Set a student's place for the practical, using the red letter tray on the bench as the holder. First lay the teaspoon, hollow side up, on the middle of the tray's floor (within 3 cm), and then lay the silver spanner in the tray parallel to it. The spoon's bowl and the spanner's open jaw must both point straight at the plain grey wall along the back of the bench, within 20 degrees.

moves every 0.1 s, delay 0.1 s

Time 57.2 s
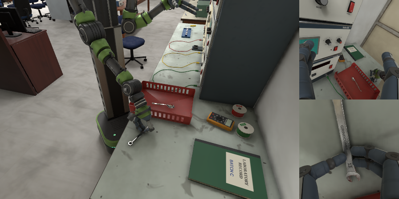C541 R493669382503598479429516569006t500488630i512510631m488512629e428570458 L550551502547518413418472450126t500575645i512426647m488426647e463586549

Rt500501500i500499500m500501501
Rt500503498i500498498m500499500
Rt500505496i500496497m500498499
Rt500507495i500495496m500496498
Ri500495497
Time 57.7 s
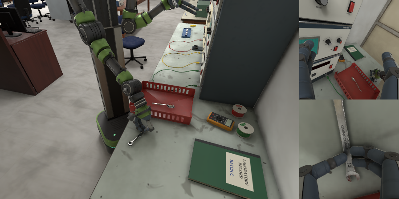C541 R493669382503598479429516569006t500488629i512510630m488512629e428571458 L550551501547518413418472450126t500575645i512426647m488426647e463586549

R498498501
R498495501500501500500t500507496m500497499
R499491501500502500500
R499487500500504499500
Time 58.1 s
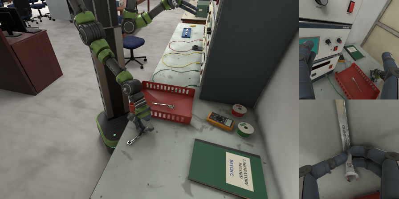C541 R493668382502598479430516569005t500489629i512510631m488511629e427572459 L550551501547518413418472450126t500575645i512426647m488426647e463586549

R499485501500505499500
R499483501500507498500
R499484501500506499500
R499490501500504499500
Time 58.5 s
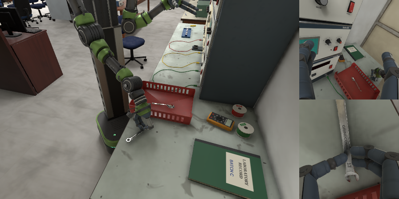C541 R493663382502598479435517574005t500489629i512510631m488511629e425574462 L550551501547518413418472450126t500575645i512426647m488426647e462586549

hold
hold
hold
R502492503499503497500
R506483508500506494500
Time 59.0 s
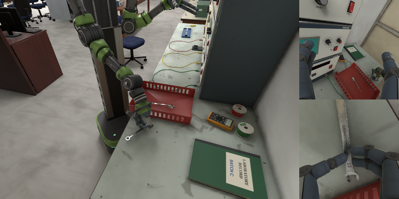C541 R493662382503598479437518575005t500489629i512510631m488511629e424575463 L550551501547518413418472450126t500575645i512426647m488426647e462586549

R513470516501511488500
R518459524502516484500
R524451533503521482500
R529449542504524482500
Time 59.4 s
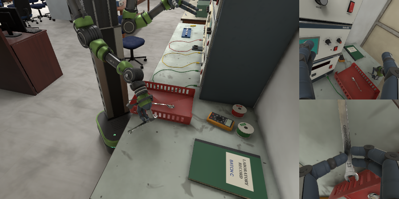C541 R500648391517596480457526586005t500489629i512510631m488511629e419580471 L550551501547518413418472450126t500575645i512426647m488426647e462586549

R532453552506526486500
R533461559508528491500
R534471566509529497500
R533481569510529502500
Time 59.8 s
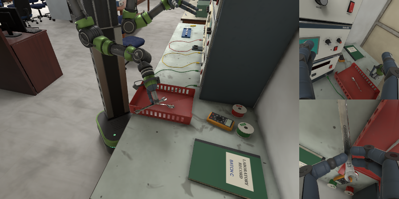C541 R510636408521596481485522596005t500489629i512510631m488511629e421581478 L550551501547518413418472450126t500575645i512426647m488426647e462586549

R531491572510529508500
R529498572511529512500
R526503569510527515500
R523506563508525515500t500506497i500493496m500496498
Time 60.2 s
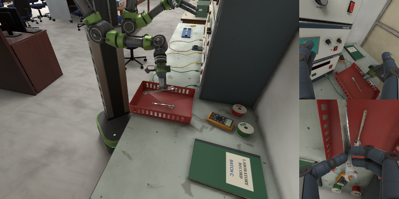C541 R520635431506599488516511598005t500489629i512510631m488511629e437574482 L550551501547518413418472450126t500575645i512426647m488426647e462586549

R516506549506519513500
R510504534504513510500
R504501519503507506500
hold
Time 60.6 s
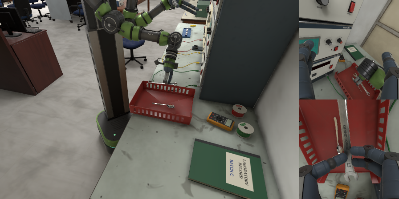C541 R525637445492599493532509594005t500488629i512510631m488511629e453562483 L551551502547518413418472450126t500575645i512426647m488426647e462586549

hold
hold
hold
hold
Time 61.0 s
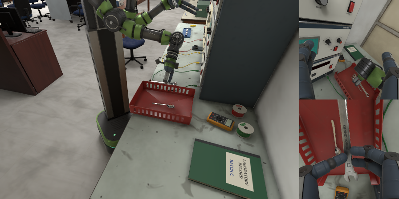C541 R525637446491599494533509594005t500488629i512510631m488511629e454561483 L550551501547518413418472450126t500575645i512426647m488426647e462586549

R499501500 L499501501
R499507500e500507500 L498507501e501508500
R498515500e500517500 L498515501e501516500
R498524500e500524500 L498524500e500524500
R498531500e502525500 L498531500e498526500
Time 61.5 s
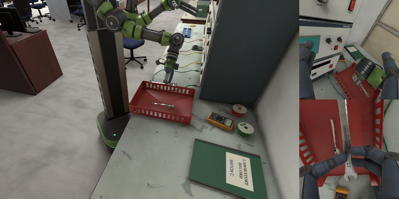C541 R525640446491599494533509594005t500488629i512510631m488511629e454565483 L550555502547518413418472450126t500575645i512426647m488426647e462590549

R499531500e502525500 L498532500e498527500
R499530501e502526500 L498530501e499527500
R499526501e500527500 L498527501e501528500
R498527501e500527500 L498527501e501528500
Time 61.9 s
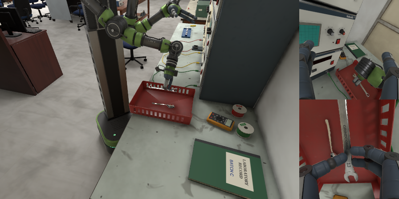C541 R525651445491599494533509594005t500488629i512510631m488511629e454574483 L550565501547518413418472450126t500575645i512426647m488426647e461599549

R498526500e500528500 L498526501e501528500
R498523500e499529500 L498523500e503528501
R499516500e498526500 L499516500e505525501
hold
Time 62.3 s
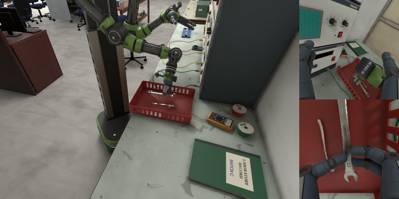C541 R525660445491599494533509594005t500488629i512510631m488511629e454584483 L550575501547518413418472450126t500575645i512426647m488426647e462608549

R499502501
L498500501
hold
hold
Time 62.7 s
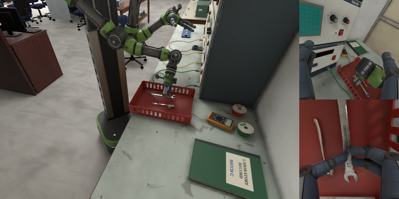C541 R525661446491599494533509594005t500488629i512510631m488511629e454586483 L550575502547518413418472450126t500575645i512426647m488426647e463610549

hold
R499505500
R499510500
R498513500
